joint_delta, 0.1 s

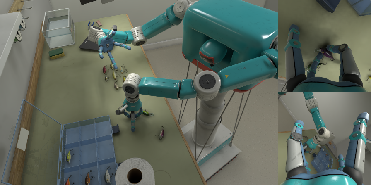R joints 36 41 1 83 129 -86 21, 486 -247 265, -2 100 0, 99 2 12, 126, tips 0 -72 124, 92 0 112, 0 73 123, -91 0 113. L joints 80 -5 -57 34 -117 83 19, 539 -64 16, 7 -5 -100, 85 -52 9, 17, tips 0 16 121, 81 0 120, 0 -14 121, -80 0 120. Torso joints 458. Camera 813 495 801, -35 -61 -71, -83 56 -7

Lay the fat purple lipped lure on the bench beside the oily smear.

Rt500500500i504500496m500499500r497500497 L506510503518504514508485t500492496i498500501m500512493r503500502
